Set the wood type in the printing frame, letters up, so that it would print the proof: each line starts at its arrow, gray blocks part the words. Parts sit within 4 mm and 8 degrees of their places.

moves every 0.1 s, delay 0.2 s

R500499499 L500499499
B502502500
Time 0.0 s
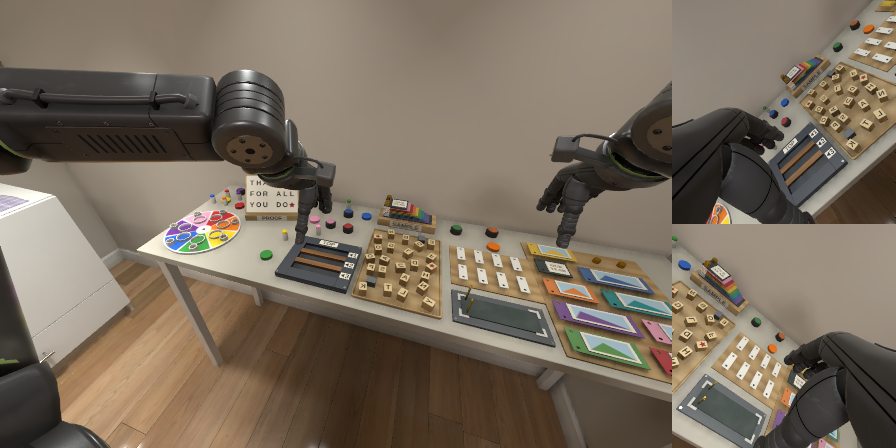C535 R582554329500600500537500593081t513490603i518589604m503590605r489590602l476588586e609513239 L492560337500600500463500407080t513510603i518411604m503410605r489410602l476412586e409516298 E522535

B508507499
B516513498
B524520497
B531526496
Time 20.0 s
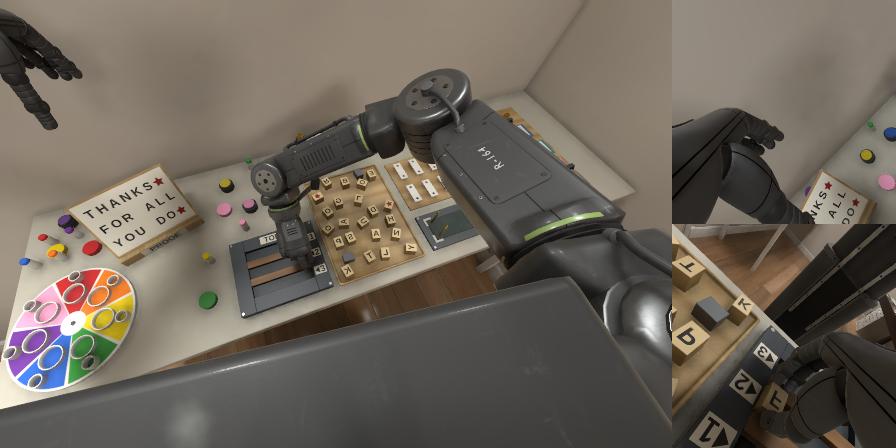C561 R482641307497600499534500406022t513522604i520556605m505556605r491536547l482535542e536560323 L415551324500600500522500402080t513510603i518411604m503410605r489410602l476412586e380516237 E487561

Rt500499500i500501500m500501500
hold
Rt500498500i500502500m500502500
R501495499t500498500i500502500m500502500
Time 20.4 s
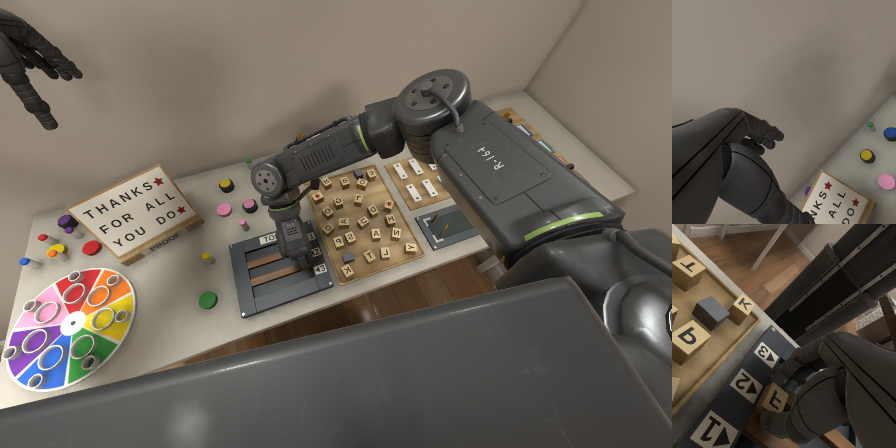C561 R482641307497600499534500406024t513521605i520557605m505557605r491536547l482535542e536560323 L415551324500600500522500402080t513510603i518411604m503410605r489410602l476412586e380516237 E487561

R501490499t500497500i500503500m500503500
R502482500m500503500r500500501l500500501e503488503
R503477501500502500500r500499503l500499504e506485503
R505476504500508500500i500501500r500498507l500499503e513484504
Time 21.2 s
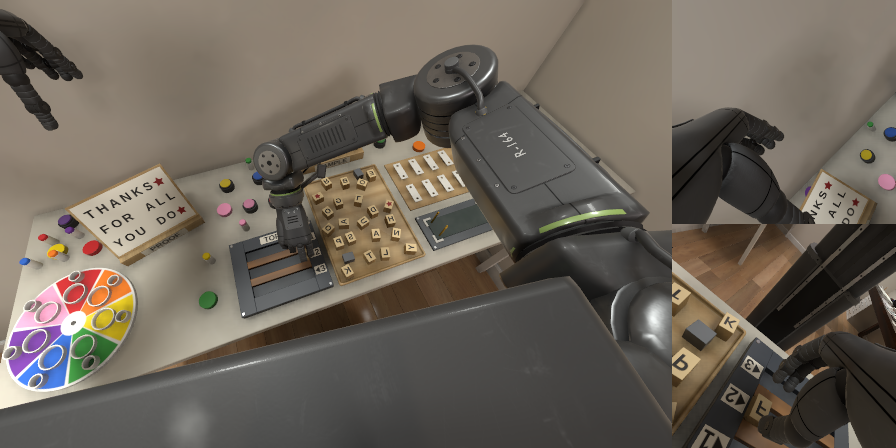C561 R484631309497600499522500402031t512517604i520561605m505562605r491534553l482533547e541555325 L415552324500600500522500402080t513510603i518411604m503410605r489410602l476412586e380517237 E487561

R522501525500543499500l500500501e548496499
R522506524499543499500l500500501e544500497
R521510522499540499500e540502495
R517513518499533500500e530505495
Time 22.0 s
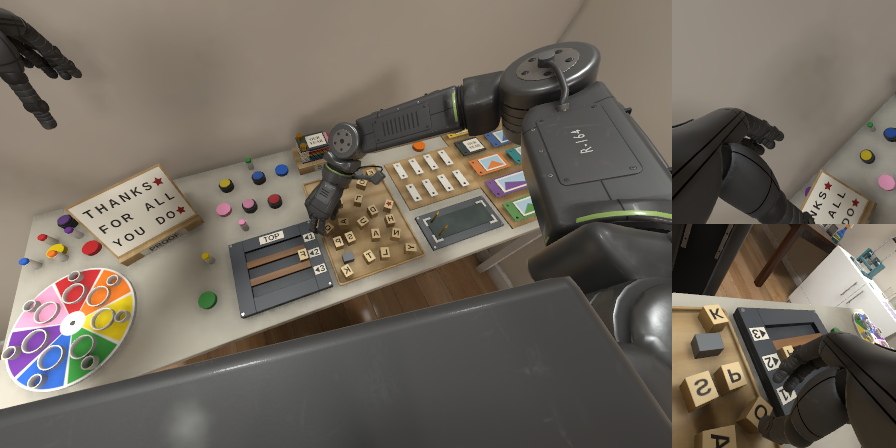C561 R496635324500600500437499422031t512517604i520561605m505562605r492534555l482532550e568553324 L415551324500600500522500402080t513510603i518411604m503410605r489410602l476412586e379516237 E487561

hold
hold
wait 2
R500501498
R499504498
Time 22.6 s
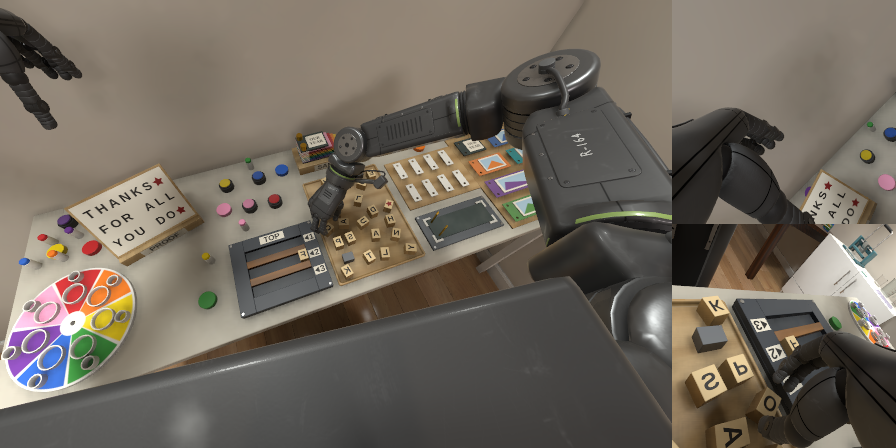C561 R497637325500600499434499425031t512517604i520561605m505562605r492534555l482532550e570554324 L415551324500600500522500402080t513510603i518411604m503410605r489410602l476412586e380516237 E487561

R499506498
R500506499
R500506499
R501506499
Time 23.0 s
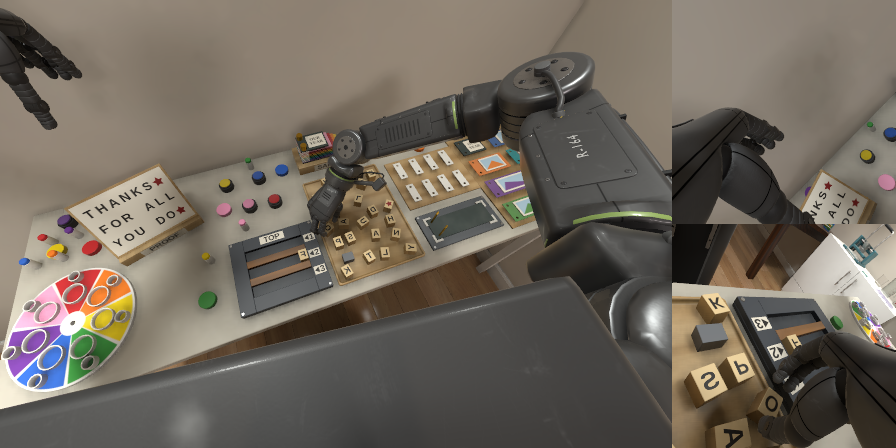C561 R497639324500600499434499425031t512517604i520561605m505562605r492534555l482532550e569555324 L415551324500600500522500402080t513510603i518411604m503410605r489410602l476412586e380516237 E487561

R501506499
hold
hold
hold
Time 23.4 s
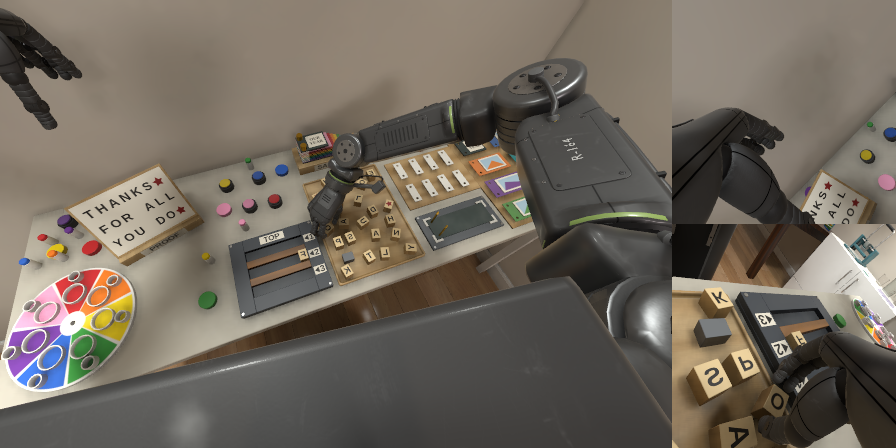C561 R497641324500600499434499425031t512517604i520561605m505562605r492534555l482532550e568557324 L415551324500600500522500402080t513510603i518411604m503410605r489410602l476412586e380516237 E487561

R501500499t500503500i500497500m500497500
Rt500505500i500495500m500495500
R501501500m500495500
R500499500t500505500i500495500m500495500
R500494499t500503499i499499500m500499499
R501487499t501508498i499497499m500497498r500500498l500501499
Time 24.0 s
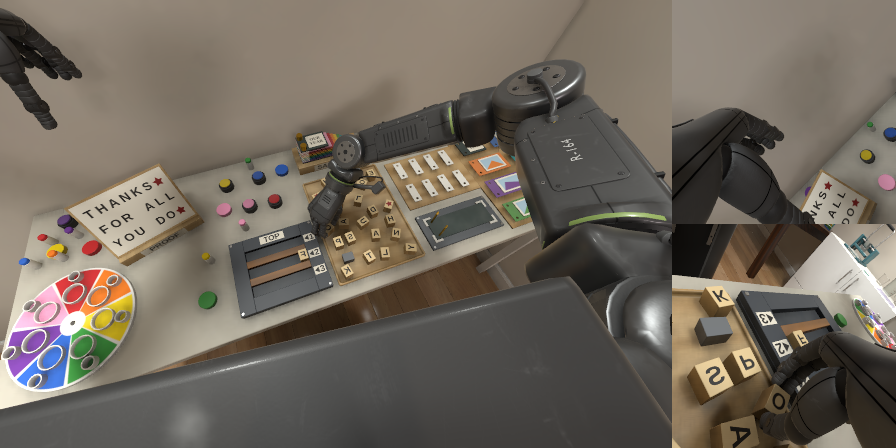C561 R497642324500600499434499425024t513521605i520558605m505558605r492534555l482532550e568557324 L415551324500600500522500402080t513510603i518411604m503410605r489410602l476412586e380516237 E487561

R501478499t501512497i499496499m500496498l501500498e503483501
R500472498501499500500r500500497e503480501
R498471496500496500500t501511497i499494498m500494498l501500498
R494474493500491500500r500500498l500500498
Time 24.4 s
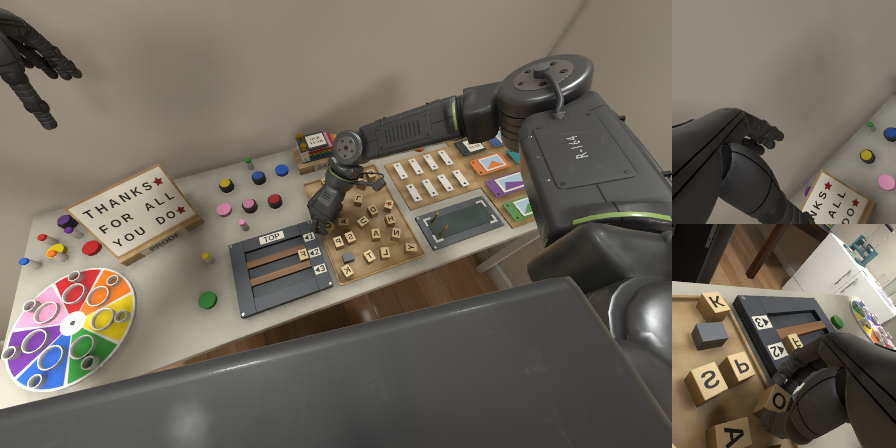C561 R497638324500600500434499425022t513522604i520557605m505557605r492534554l482533549e569555324 L415551324500600500522500402080t513510603i518411604m503410605r489410602l476412586e380516237 E487561

R489483488500483500500r500500498
R484492484500475500500i500494499r500500498l500500498
R481498479500469500500e460503506
R478499477500465500500r500500498l500501498
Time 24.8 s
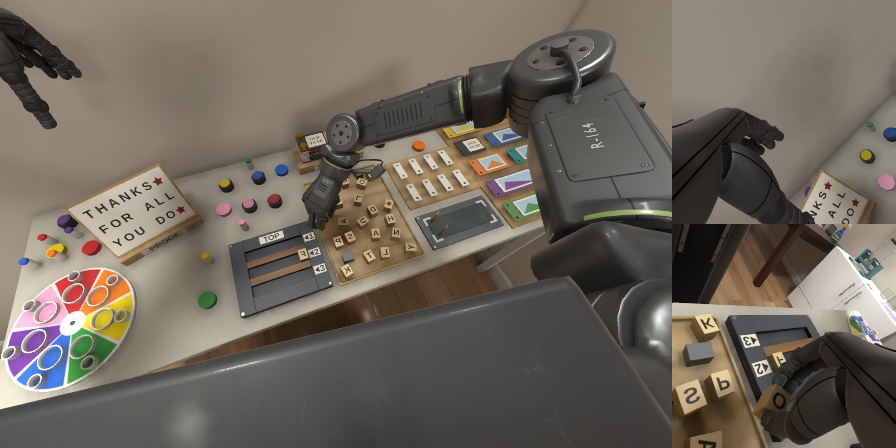C561 R494628323500600500442500419022t513522604i519557605m506557605r492534551l482533546e568549324 L415551324500600500522500402080t513510603i518411604m503410605r489410602l476412586e379516237 E487561

R477500475500463500500
R477501475500463500500
R478505476500464500500m499495499r500501498l500501499e451507496
R479508478500467500500e451507494 Le500501502
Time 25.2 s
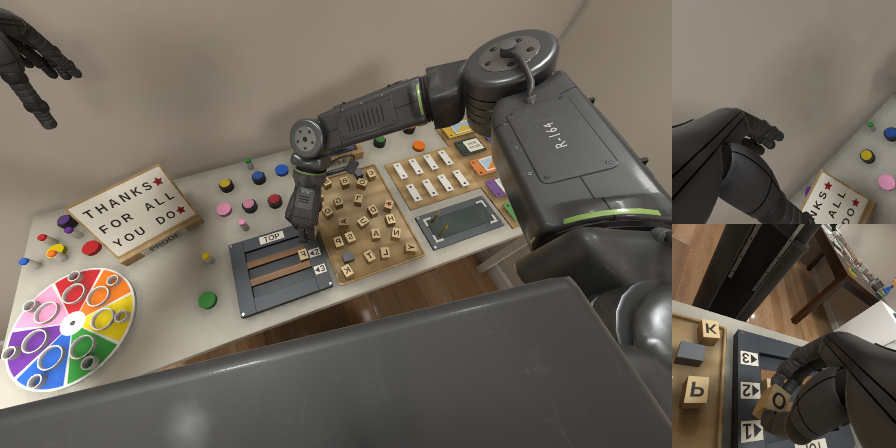C561 R487628315500600500480500402022t513522604i520556605m506557605r492534549l482534544e553551326 L415551324500600500522500402080t513510603i518411604m503410605r489410602l476412586e380516237 E487561

R483511481500472500500
R488512485500479500500
R493509491500487500500
R498507495
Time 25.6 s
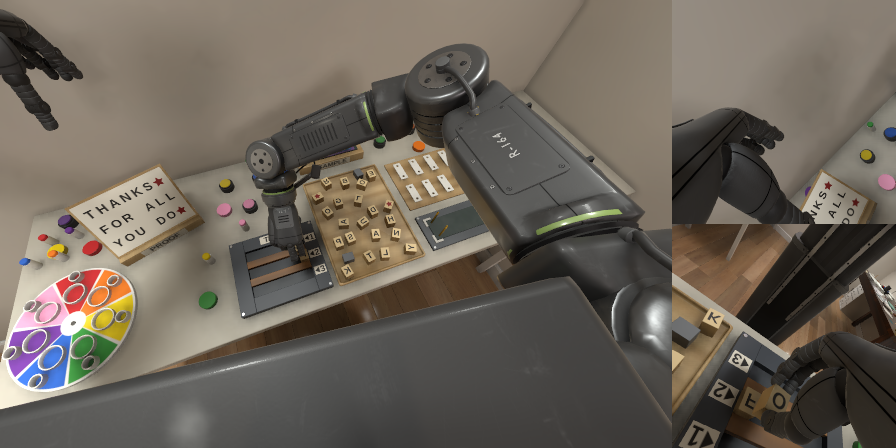C561 R479631307500600500522500402022t513522604i520557605m505557605r492534548l482535543e536554324 L415551324500600500522500402080t513510603i518411604m503410605r489410602l476412586e380516237 E487561

R500504498501498500500t500511497r500501499l500501499
R501502499
hold
hold
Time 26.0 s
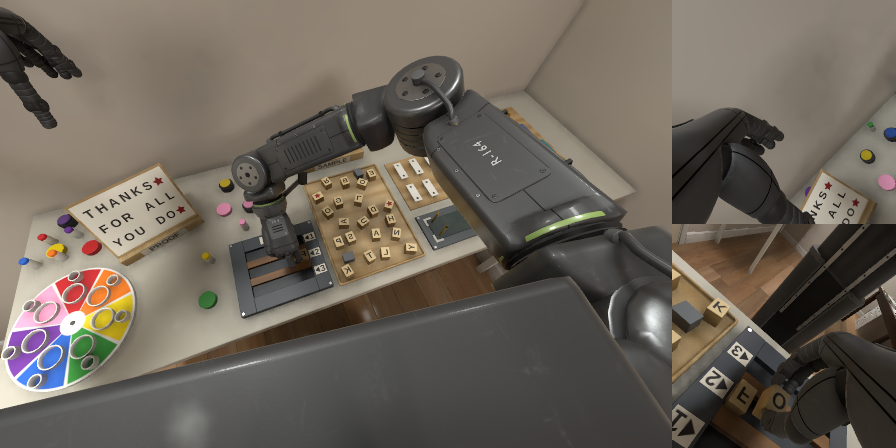C561 R477634305500600500533500406022t513522604i520557605m505557605r492535547l482535543e531556323 L415551324500600500522500402080t513510603i518411604m503410605r489410602l476412586e380516237 E487561

R501500499
R501502500498500500500
R501504500496501499500
R502505500
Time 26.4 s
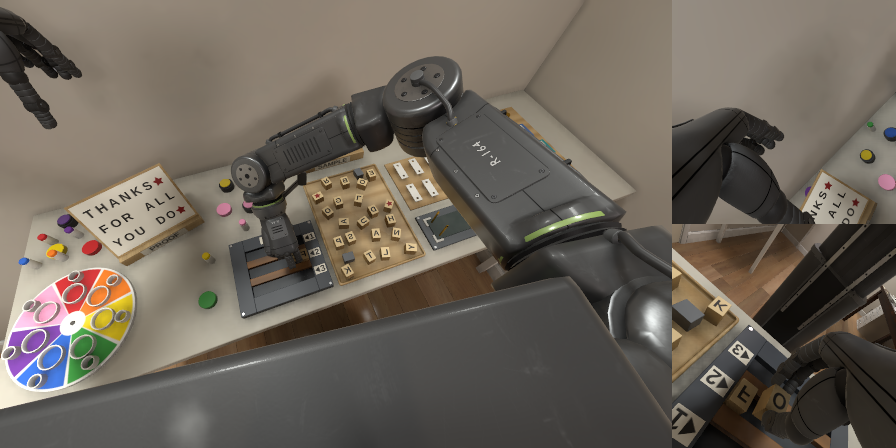C561 R477634305500600500534500406022t512522604i520557605m505557605r492535547l481536542e531556323 L415551324500600500522500402080t513510603i518411604m503410605r489410602l476412586e380516237 E487561

R503506500
R503506500
R503506500
R502505500
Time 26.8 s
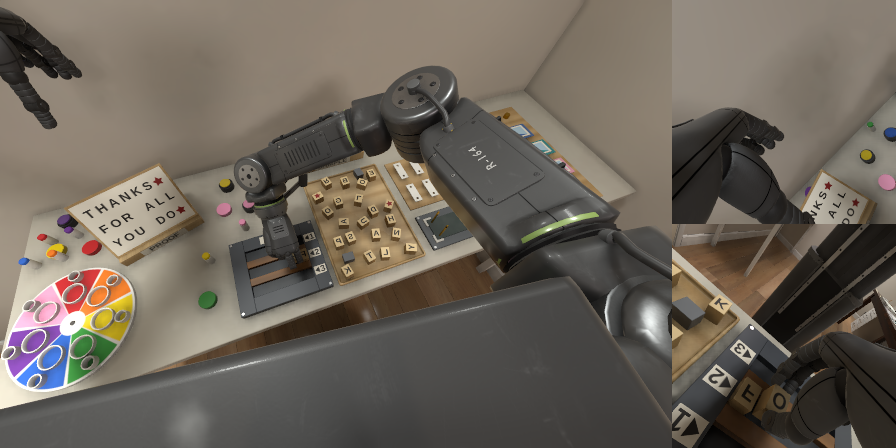C561 R477636305501600496533496406022t512522604i520557605m505557605r492535547l481536542e531559322 L415551324500600500522500402080t513510603i518411604m503410605r489410602l476412586e380516237 E487561

R502505500
R502506500
R502506499
R502505499
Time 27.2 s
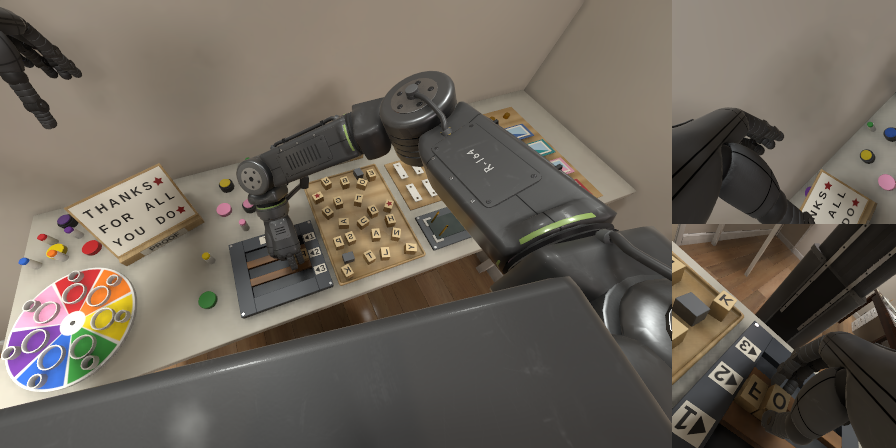C561 R478638305501600497533496406022t512522604i520557605m505557605r492535547l481536542e531560322 L415551324500600500522500402080t513510603i518411604m503410605r489410602l476412586e380516237 E487561

R502503499
hold
hold
hold
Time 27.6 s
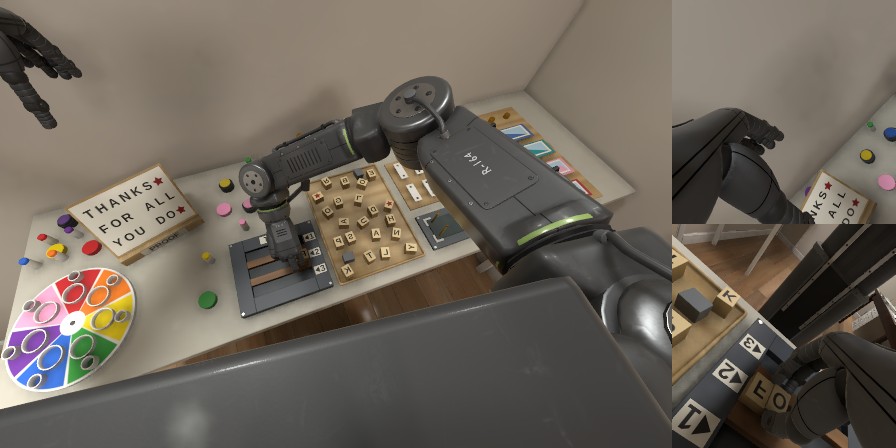C561 R478640305501600497533496406022t512522604i520556605m505557605r492535547l481536542e531562322 L415551324500600500522500402080t513510603i518411604m503410605r489410602l476412586e380516237 E487561

R501500500t501507499i499496499m500496499
Rt500502500i500499500m500499500
Rt500499500i500501500m500501500
Rt500499500i500502500m500502500
R501495499t500498500i500502500m500502500
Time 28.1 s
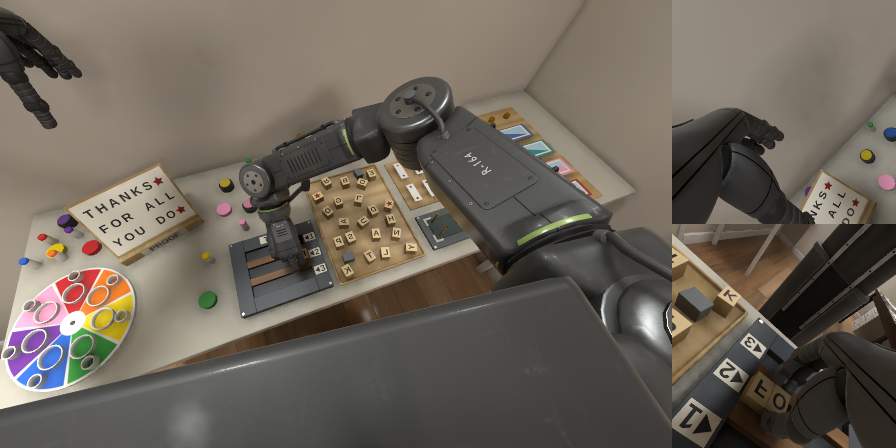C561 R478640305501600497533496406023t512521604i520557605m505557606r492535547l481536542e531562322 L415551324500600500522500402080t513510603i518411604m503410605r489410602l476412586e380516237 E487561

R502489499t500498500i500503500m500503500e500491502
R503481499t500497500e502484503
R505475499i500502500r500498502l500499501e502476504
R512474500500499500500t501498500r500499505l501498504e508473505
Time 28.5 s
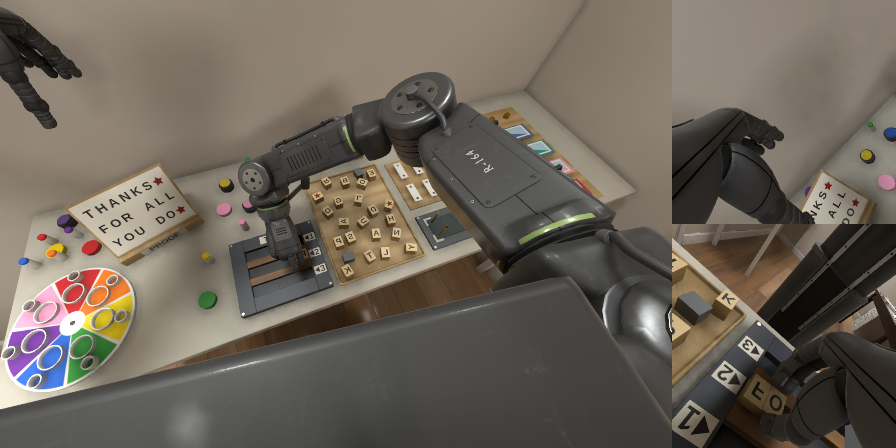C561 R478638305501600497533497406028t512520604i520560605m505560606r492535547l481536542e531560322 L415551324500600500522500402080t513510603i518411604m503410605r489410602l476412586e380516237 E487561

R523478500500497500500i500501500l501497504e517475506
R537486500501495500500r500500503l501499505e529480507
R549493500501494500500r500501503e538485508
R558498501501493501500r500501503l500500503e544487505 Le501499501
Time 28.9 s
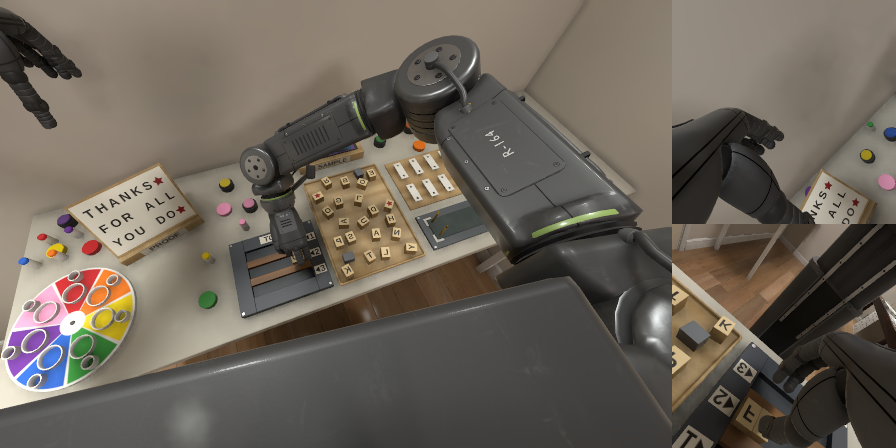C561 R483630306501600497535497406031t512517604i520561605m505561606r492534551l482533546e535551324 L415551324500600500522500402080t513510603i518411604m503410605r489410602l476412586e380516237 E487561

R562502501500493501500e547490503
R562507500500493500500r500500502e544492500
R558511500501493500500l500500501
R548515500501494500500r500499501
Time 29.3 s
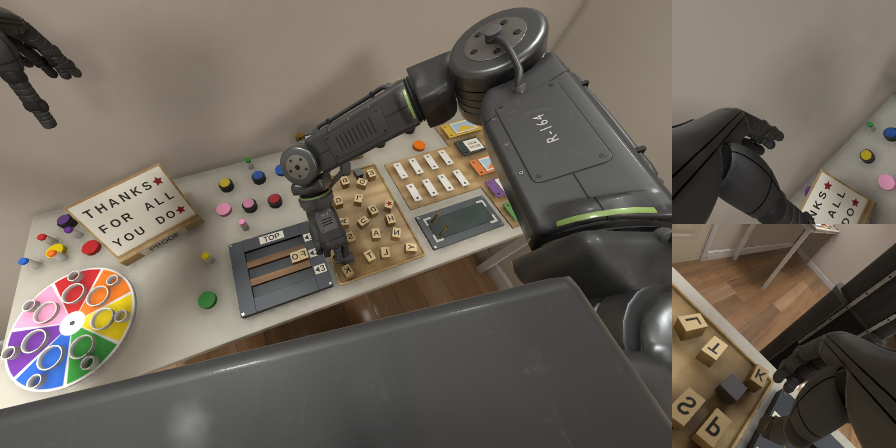C561 R503629306500600499542499409031t513517604i520562605m505561606r492535554l482533549e550546326 L415551324500600500522500402080t513510603i518411604m503410605r489410602l476412586e380516237 E487561

R536516500501496500500
R523515500500497499500
R512511500
R505506500
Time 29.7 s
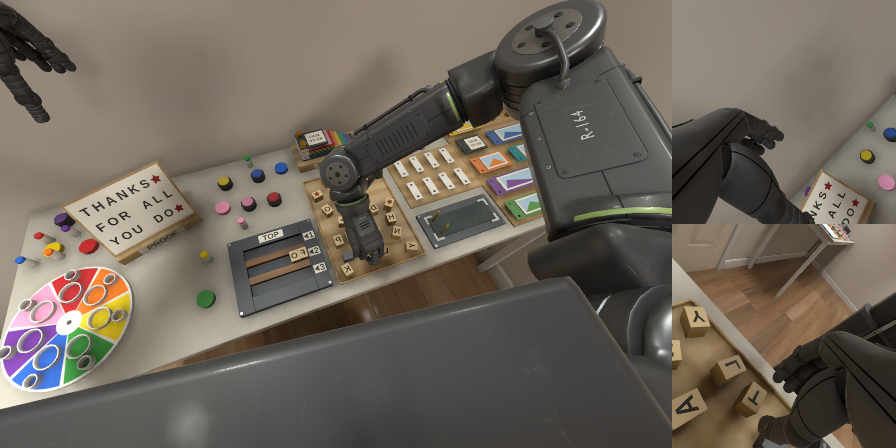C561 R519633306499600500548500412031t513517604i520562605m505561606r492534555l482533550e563544325 L415549324500600500522500402080t513510603i518411604m503410605r489410602l476412586e380515237 E487561

hold
R501501499
hold
hold
